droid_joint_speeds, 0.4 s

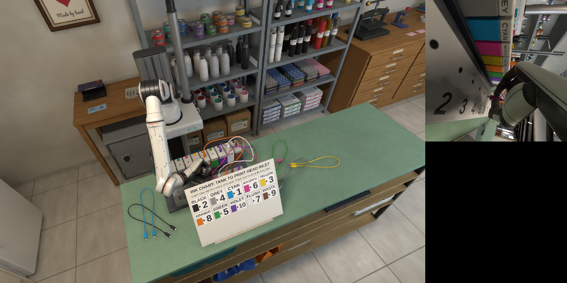R joints 12 48 92 11 111 112, 568 108 935, 25 77 -58, -93 35 6, 0, tips 25 53 155, 26 80 158, 9 65 89, -15 61 79, -32 59 72. Torso joints 585. Base. Camera 1258 -80 1960, -66 19 -73, 35 93 -7

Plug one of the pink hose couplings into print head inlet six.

[0.01, 0.01, 0.00, 0.00, 0.00, -0.01, 1.00, 0.000, 0.000, 0.000, 0.000, 0.000, 0.000, 0.000, 0.000, 0.000, 0.000, 0.000, 0.000, 0.000, 0.000, 0.000, 0.000, 0.000, 0.000, 0.000]
